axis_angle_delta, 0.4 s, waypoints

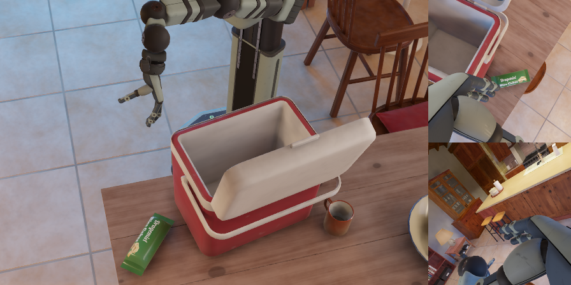R 433 -2 759, 41 91 -10, 89 -42 -16, 81, tips 13 -10 103, 18 89 104, 3 90 105, -11 90 102. L 696 220 475, 77 -23 -60, 36 -62 70, 81, tips 13 10 103, 18 -89 104, 3 -89 105, -11 -90 102. Camera 1388 1081 1727, -48 -40 -78, -68 73 4

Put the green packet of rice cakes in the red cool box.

right position: 0.1 0.0 0.0
left position: 2.2 4.5 -4.9; rotation: 0.87 0.04 0.49 25.1
